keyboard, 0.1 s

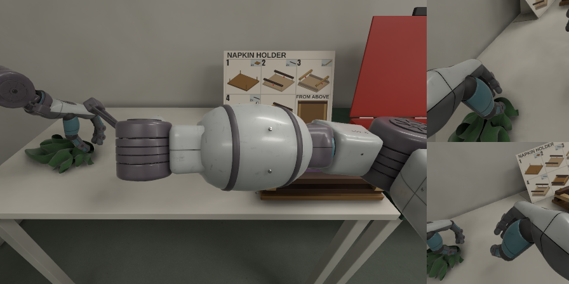R -204 317 430, -66 67 36, 48 0 88, 28, tips 22 34 153, 30 83 154, 6 83 154. L -391 383 531, 0 100 -1, -40 -1 -91, 24, tips 22 -36 153, 30 -80 155, 6 -80 154. Base. Head 0 35. Camera 432, 0 58 81, 100 0 0

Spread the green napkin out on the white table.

R> a4 f2 w2 L> x1 thumb 0 -1 0 index 0 2 0 middle 0 1 0
